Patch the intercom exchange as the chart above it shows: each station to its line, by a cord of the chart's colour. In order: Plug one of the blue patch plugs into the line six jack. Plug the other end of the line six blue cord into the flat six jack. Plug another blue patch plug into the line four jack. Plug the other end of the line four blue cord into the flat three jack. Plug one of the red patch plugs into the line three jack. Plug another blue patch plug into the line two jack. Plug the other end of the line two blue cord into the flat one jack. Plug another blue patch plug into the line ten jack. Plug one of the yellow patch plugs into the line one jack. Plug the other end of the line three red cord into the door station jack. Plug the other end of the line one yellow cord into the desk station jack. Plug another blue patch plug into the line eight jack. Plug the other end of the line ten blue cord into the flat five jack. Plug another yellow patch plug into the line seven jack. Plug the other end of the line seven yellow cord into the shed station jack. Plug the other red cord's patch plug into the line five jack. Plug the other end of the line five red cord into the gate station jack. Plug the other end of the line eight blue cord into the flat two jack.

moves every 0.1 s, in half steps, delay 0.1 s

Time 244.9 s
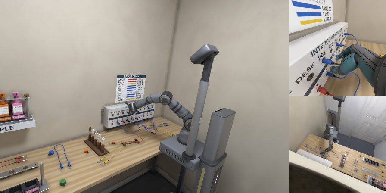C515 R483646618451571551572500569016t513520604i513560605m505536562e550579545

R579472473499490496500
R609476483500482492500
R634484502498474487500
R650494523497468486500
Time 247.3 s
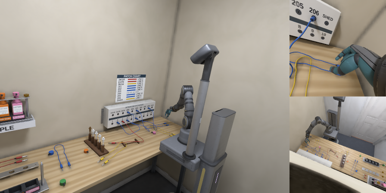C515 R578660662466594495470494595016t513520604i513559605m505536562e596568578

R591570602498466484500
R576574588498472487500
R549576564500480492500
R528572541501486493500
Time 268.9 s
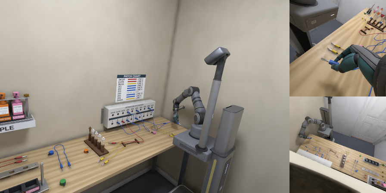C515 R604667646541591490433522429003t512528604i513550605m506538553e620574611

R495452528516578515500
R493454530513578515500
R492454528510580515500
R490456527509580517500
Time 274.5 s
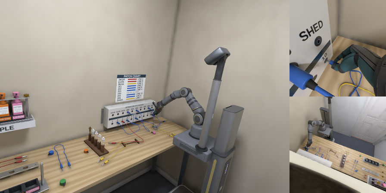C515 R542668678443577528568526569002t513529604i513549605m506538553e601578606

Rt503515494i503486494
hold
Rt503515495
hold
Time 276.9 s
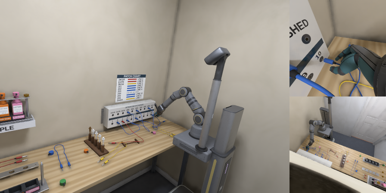C515 R545669674438568539570526566014t513521604i513558605m506537562e598576601

hold
Rt500502500i500498500
Rt500504500i500496500
Ri500496500
Rt500504500i500496500
Ri500496500
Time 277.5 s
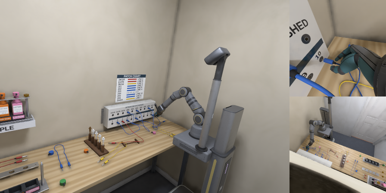C515 R545669674438568539570526566010t513524604i513555605m506537562e598576601

Rt499503500i500495500
Rt499503500i500495500
Rt500503500i501495500
Rt500503500i500495500
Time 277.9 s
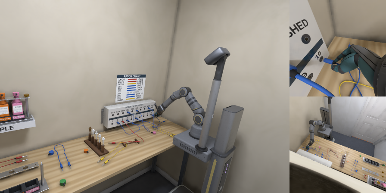C515 R545669674438568539570526566004t512527604i513550605m506537562e598576601

Rt500503500i501495500
Rt500503500i501495499
Rt500501500
Rt501508497i502490496m500500499
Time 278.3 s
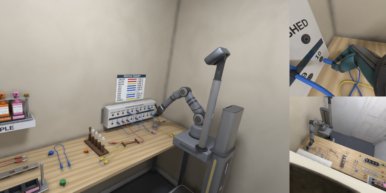C515 R545669674438568539570526566000t513529604i514546606m506537562e598576601

Rt502514495i503485494m500500497
R499500501t502516494i503483493
R494498506t501516494m500500497
R486500512t501517493i498483492m500500497
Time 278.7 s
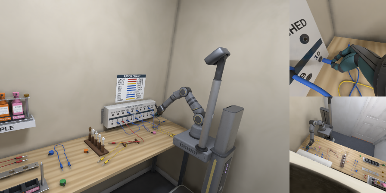C515 R546669674439569539571526566000t514530604i519543606m506537560e598576601

R485500516
R480500520t503517494m500500497
R478500523
R476502524
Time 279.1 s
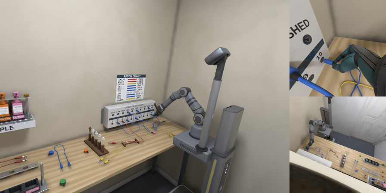C515 R544669675439569539571526566000t511531604i514544606m506537556e598577602

R480500520m500500498
R483500514
hold
R485500513m500501499
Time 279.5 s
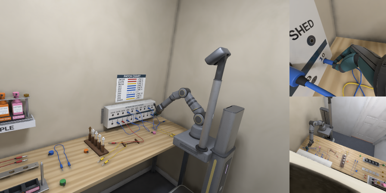C515 R543669677439569539571526566000t510531604i514544606m506537554e597579603

hold
hold
R493500504
R501500496t504510496i502489495m500500502
R503500494t503499499i500503499m500500505
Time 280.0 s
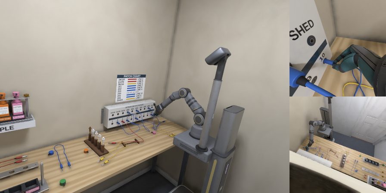C515 R543669677439569539571526566000t510531604i514544606m506538553e597579603

R504500493t502490501i499513500m500499508
R507492490t501489501i499514500
R513484487i499512500
R522474477501500499500i499505500m500500502
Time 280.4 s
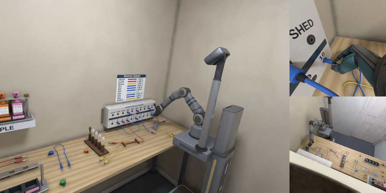C515 R543669676438568539570526566009t512524604i513554605m506537560e598577602

R532468467504500493500t500499500i500501500
R543456453515500481500i500499500
R553446440524498470500
R560430430532494464500
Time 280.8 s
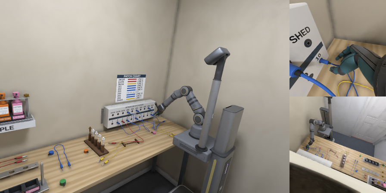C515 R547664672440569541571522567015t512520605i513559605m506537562e600572598

R567420426533488466500
R570412428524480478500
R568414435511476494500
R560422447500476508500
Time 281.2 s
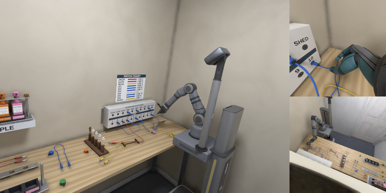C515 R557653661450571549569499572015t512520605i513559605m506537562e606563587

R550436457495480514500
R536452466495486514500
R527466476496490510500
R517480486
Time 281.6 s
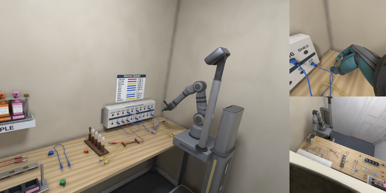C515 R565642653441569543560502580015t512520605i513559605m506537562e620555575

R508490494499498504500
hold
hold
hold
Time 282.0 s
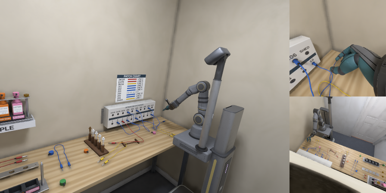C515 R567639651438567541558505581015t512520605i513559605m506537562e624554572

hold
B500503500
B500511500
B500522500
B500534500
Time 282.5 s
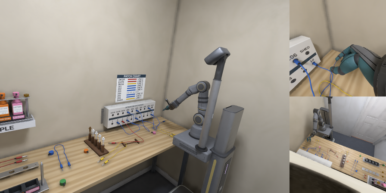C515 R566639650438567541559505581015t512520605i513559605m506537562e623554570

B501544500
B501553499
B501560499
B501566500
